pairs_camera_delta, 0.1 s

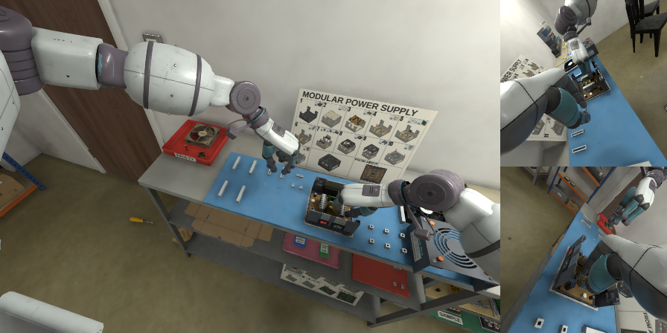R 295 142 681, -1 53 85, -91 -36 21, 0, tips 22 45 153, 24 75 155, 9 56 79. L 92 7 681, 4 67 74, -97 -16 19, 2, tips 22 -42 153, 24 -75 155, 9 -54 93. Base. Head 14 48. Camera 1519, 0 -67 -75

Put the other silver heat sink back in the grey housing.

R: position x=+0 y=+0 z=+0 rotation rx=+0.0 ry=-0.1 rz=+0.0 thumb thumb_x=+2 thumb_y=+8 thumb_z=-2 index index_x=+1 index_y=-8 index_z=-2 middle middle_x=+0 middle_y=+0 middle_z=-1 | L: position x=+0 y=+0 z=-1 grip=+1 thumb thumb_x=+0 thumb_y=+0 thumb_z=+0 index index_x=+0 index_y=+0 index_z=+0 middle middle_x=+0 middle_y=+0 middle_z=+0 | base forward=+0 left=+0 turn_left=+0.0
